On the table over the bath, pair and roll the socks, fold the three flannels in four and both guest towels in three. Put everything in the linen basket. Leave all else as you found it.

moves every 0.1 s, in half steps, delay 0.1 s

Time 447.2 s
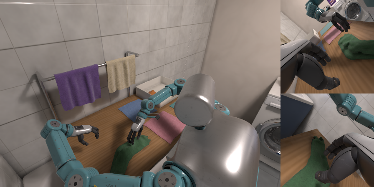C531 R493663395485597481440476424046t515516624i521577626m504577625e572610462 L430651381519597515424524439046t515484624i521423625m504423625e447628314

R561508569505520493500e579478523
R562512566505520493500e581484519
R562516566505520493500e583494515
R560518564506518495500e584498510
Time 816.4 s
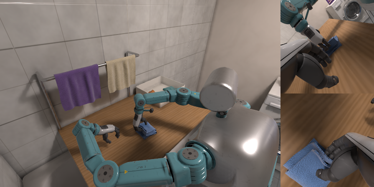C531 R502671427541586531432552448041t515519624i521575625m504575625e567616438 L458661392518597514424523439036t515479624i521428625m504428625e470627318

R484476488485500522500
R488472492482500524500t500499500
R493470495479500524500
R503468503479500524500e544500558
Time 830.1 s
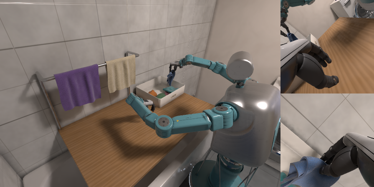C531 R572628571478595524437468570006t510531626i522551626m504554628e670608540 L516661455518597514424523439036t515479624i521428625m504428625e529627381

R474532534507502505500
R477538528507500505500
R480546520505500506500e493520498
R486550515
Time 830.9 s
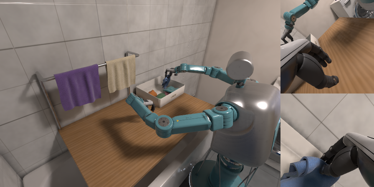C531 R566648579475592529438462569006t510531625i522551626m504554628e667618539 L516661455518597514424523439036t515479624i521428625m504428625e529627381

R526532472489500491500
R530528468489500491500
R532524466491500492500
R532524466491500490500e519498507
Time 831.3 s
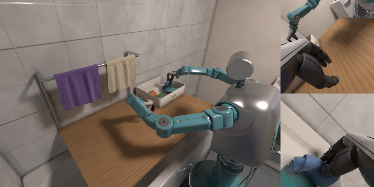C531 R573654572480595522436470571006t510531626i522551626m504554627e671620540 L516661455518597514424523439036t515479624i521428625m504428625e529627381

R530526468484500485500e510492505
R529528469476502479500
R527528470473502476500
R526526469473500476500
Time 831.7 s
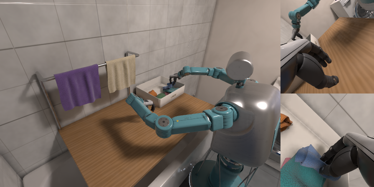C531 R579660565493600507434490575006t510531626i522550626m504553627e672619541 L516661455518597514424523439036t515479624i521428625m504428625e529627381

R524524470476498479500
R521522476480498480500
R517516483484500485500
R511510488489500491500
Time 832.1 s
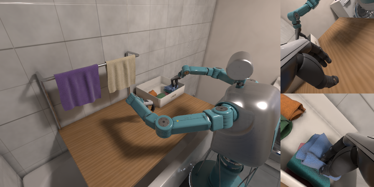C531 R584665559507599492434511574006t510530626i522550626m504553627e671619540 L516661455518597514424523439036t515479624i521428625m504428625e529627381

R507506493495500494500
hold
R500500500
hold
hold
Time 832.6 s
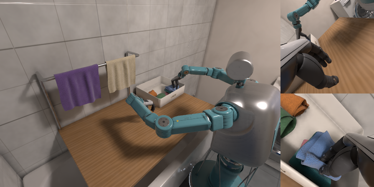C531 R585665558509599490434514574006t510530626i522550626m504553627e670620540 L516661455518597514424523439036t515479624i521428625m504428625e529627381

hold
Rt505517496i498494498m500495498
R501500499499500499500t505506498i499506501m500506499
R501500499497500497500t505493499i500519501m500514499
R501500499497500497500t504487499i500523501m500517499
R503500497497500497500t502485499i500523498m500518499
Rt501492499i500512498
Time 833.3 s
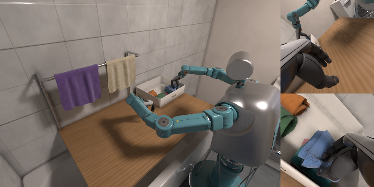C531 R586666557511599488434517574037t515520625i521572627m504571625e670619540 L516661455518597514424523439036t515479624i521428625m504428625e529627381

R501500499496500498500i500506498m500506500
Ri500503499m500501500
R501500499497502497500i500501500
Ri500499500
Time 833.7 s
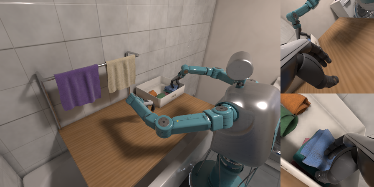C531 R586665557513598486435519573045t516517624i521578625m504576625e669619540 L516661455518597514424523439036t515479624i521428625m504428625e529627381

R503500497499500499500
R503502497
R501502499499500499500
hold
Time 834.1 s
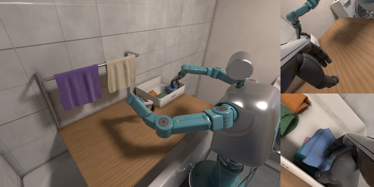C531 R587666556514598485435520573045t516517624i521577625m504576625e669619540 L516661455518597514424523439036t515479624i521428625m504428625e529627381

hold
hold
R501486499
R501470499501500501500
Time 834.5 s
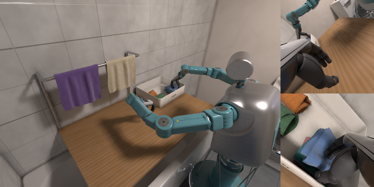C531 R587665556514598485435521573045t516517624i521577625m504576625e669619540 L516661455518597514424523439036t515479624i521428625m504428625e529627381

R503454497503500503500
R505444493504500504500e510470502
R505438488507496507500e517468504
R503438479511492509500e520472504
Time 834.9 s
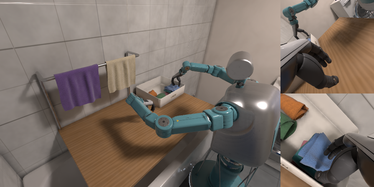C531 R587653555510599488434515573045t516517624i521577625m504576625e671613540 L516661455518597514424523439036t515479624i521428625m504428625e529626381

R502444469512490511500
R498448462511488512500
R494458457509486510500
R491472457507486507500
